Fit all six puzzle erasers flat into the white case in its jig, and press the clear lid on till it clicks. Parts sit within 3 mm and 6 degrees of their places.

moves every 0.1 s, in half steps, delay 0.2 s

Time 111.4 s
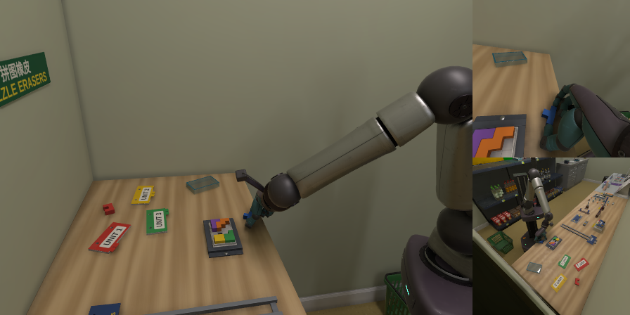C524 R512624431462591514525496597022t516521606i517572608m506544574r490540566l479539560e592521381

Rt500503499i501496498m500500498r500500498l500501498
Rt500507498i501494497m500500497r500500497l501500497
Rm500500497l501501497
R502494500t500508498i501492498m500500497r500500497l501501497
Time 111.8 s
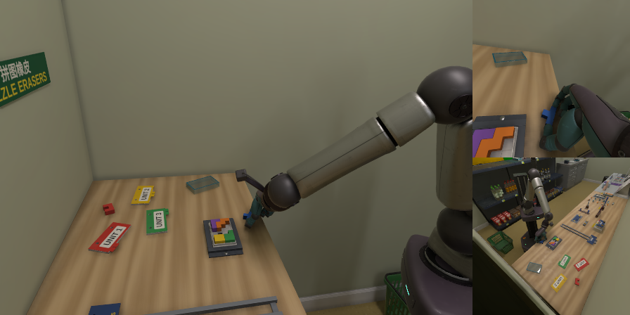C524 R512624431462591514525496597021t517521606i517570607m506544573r490540565l478539559e592521381

R502478500m500500497r500500497
R500462498500498500500m500500497l500500498
R493450493500492500500m500500497r500500497l500500498
R484448482500486500500
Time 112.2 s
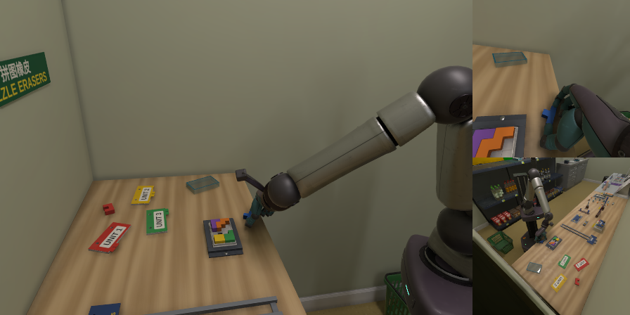C524 R512623431462591514525495597020t516521607i517570608m506544569r490540561l479540555e593520381

R472454469500476500500m500500497r500501497l500501498
R461462456498466502500
R454474449498458502500m500500497l500501498
R449486446498456502500m500501498r500501498
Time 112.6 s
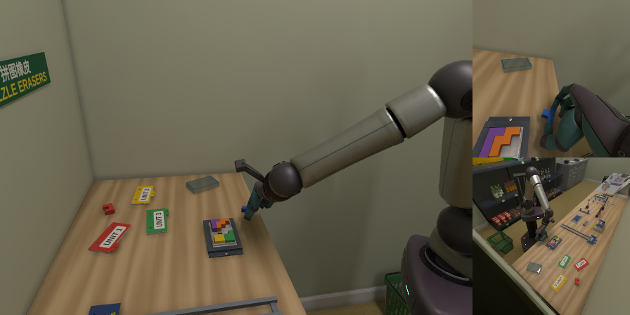C524 R509615428461591511516495599020t516522607i517570608m506544566r490540558l479540553e598518382

R452498447500458502500
R458508455500464502500
R472518465498474502500m500501499r499502499l500501499
R483522478498482502500
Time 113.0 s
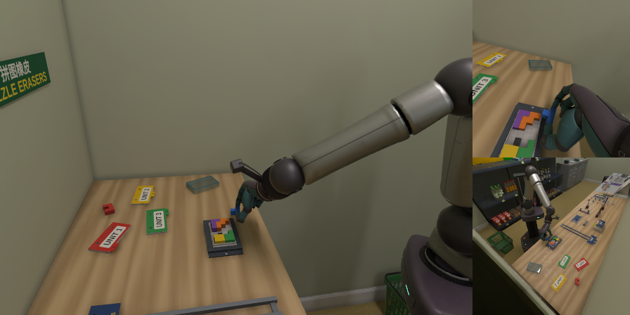C524 R500613419459591501493496600021t516522607i517570608m506545563r490541556l478541551e598518382

R493518489
hold
hold
hold
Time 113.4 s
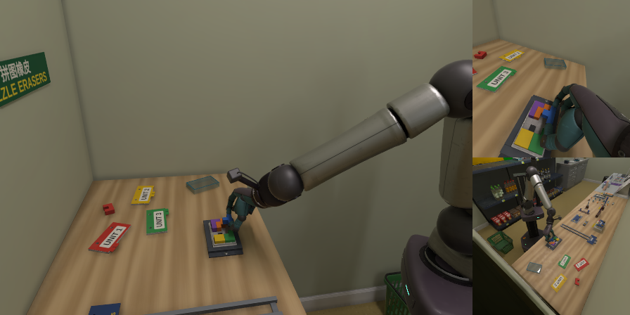C524 R497617415458591496483496598021t516522607i517570608m506545562r490543556l478542551e596519381

R502500502
R502502502500502498500
R502506502
R502508502
R500510500
